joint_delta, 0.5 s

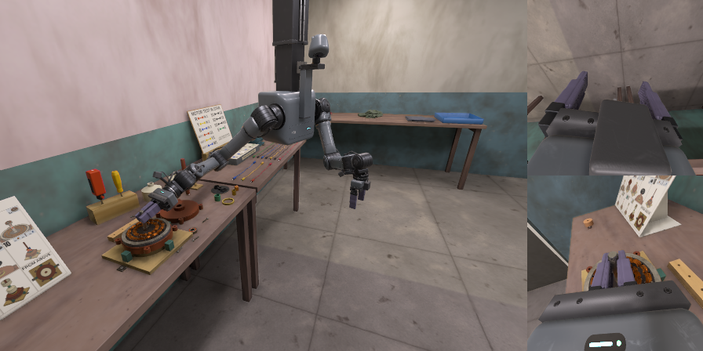R joints -46 20 73 105 -7 -39 -126, 61 -881 928, 17 -93 -32, -98 -18 0, 14. L joints 24 -10 -41 89 21 -115 26, 462 -44 796, 0 0 -100, 7 -100 0, 94. Torso joints 337. Base. Camera 884 -1095 1374, -66 65 -38, 71 70 -3

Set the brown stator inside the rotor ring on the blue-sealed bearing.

R502494486496517508491486 L500501500501500499500500 B500500500
